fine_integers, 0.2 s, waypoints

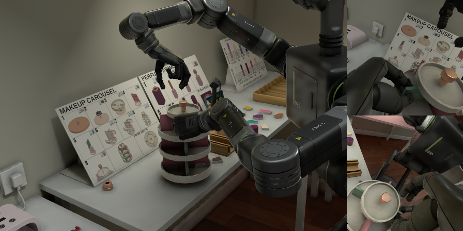R 452 -171 1129, 0 0 -100, -99 13 0, 44, tips 15 17 124, 23 76 125, 6 76 126, -10 40 67, -21 39 60. L 426 -118 1002, -9 -81 -57, -99 10 0, 1, tips 15 -38 124, 24 -53 126, 7 -54 125, -11 -42 56, -22 -42 51. Base. Camera 628 1063 1524, -13 -92 -37, -99 16 -6
45196,-17128,112900,20686,-23618,-36,4392,1476,1722,12436,2343,7622,12497,588,7607,12566,-982,4004,6654,-2149,3906,5998,42607,-11765,100236,15435,-17121,8023,86,1512,-3751,12411,2351,-5313,12592,687,-5361,12463,-1052,-4230,5613,-2194,-4168,5128,0,0,0

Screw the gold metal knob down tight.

43737,-17994,111903,24134,-20040,68,4383,1488,1680,12415,2340,7630,12494,586,7626,12571,-1011,3994,6724,-2091,3907,5923,42574,-11685,100300,15430,-17125,8017,0,1726,-5578,11693,2131,-4341,12192,591,-4600,12078,-1027,-4220,5613,-2121,-4079,5209,-2,-22,3
